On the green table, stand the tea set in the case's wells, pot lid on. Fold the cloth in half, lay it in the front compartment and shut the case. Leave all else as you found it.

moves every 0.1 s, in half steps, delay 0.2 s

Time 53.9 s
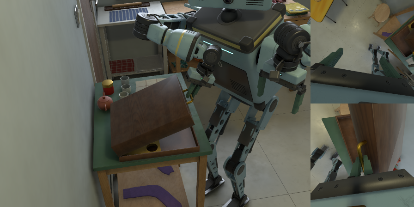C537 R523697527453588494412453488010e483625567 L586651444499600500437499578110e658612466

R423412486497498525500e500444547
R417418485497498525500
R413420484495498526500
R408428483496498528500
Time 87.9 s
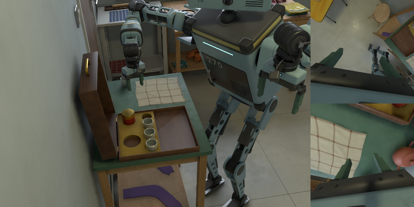C537 R458728598500600499420500439066e472657672 L586650444499600500437499578110e658612466

R452502592
R452504590
R455510585
R462520571
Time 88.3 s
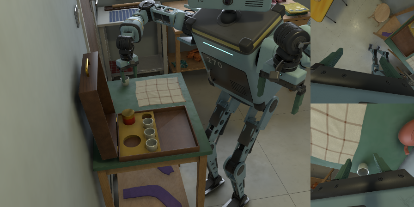C537 R448729618500600500420500440066e485662685 L586650444499600500437499578110e658612466

R472524551
R485516526
hold
hold
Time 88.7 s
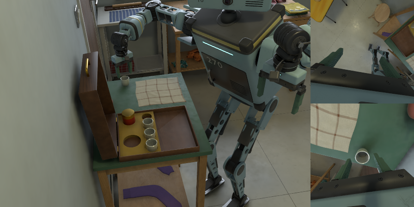C537 R442733630500600500420500440066e490664689 L586650444499600500437499578110e658612466

hold
hold
R500522500
R500544498
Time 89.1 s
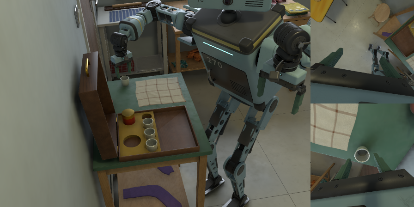C537 R442733630500600500420500440066e490664689 L586650443499600500437499578110e658612466

R500546500
R498536500
R500522500
hold
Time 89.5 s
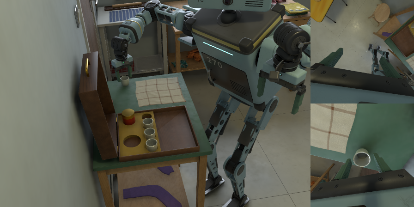C537 R442742630500600500420500440066e488663687 L586650443499600500437499578110e658612466

hold
R500500500500500500477
hold
hold
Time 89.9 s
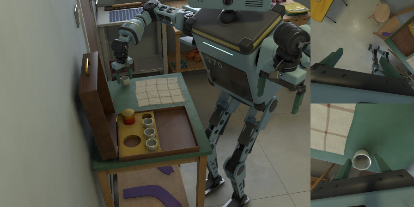C537 R442743630500600500420500440063e487663687 L586650443499600500437499578110e658612466

hold
R502494500
R503472493
R508448482
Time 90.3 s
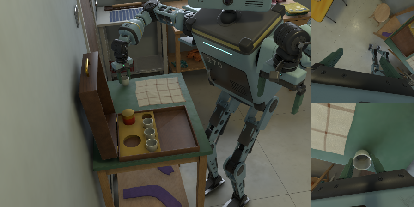C537 R442743630500600500420500439048e488663687 L586650443499600500437499578110e658612466

R521444453500502500500
R533454423
R540472408500502500500
R541486403500504500500e442478447
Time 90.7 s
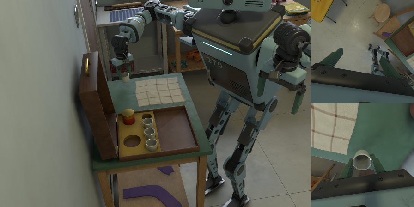C537 R446732620500600500420500440048e485662685 L586650444499600500437499578110e658612466

R542494401e437472436
R541498403500502500500e439472427
R543500405500502500500e442476418
R543500403500504500500
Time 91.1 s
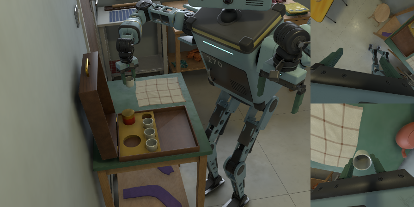C537 R453730601499600500419500442048e472656671 L586650444499600500437500578110e658612466

R540498401
R542500401
R543500403498502498500
R542500401498504500500e471488394
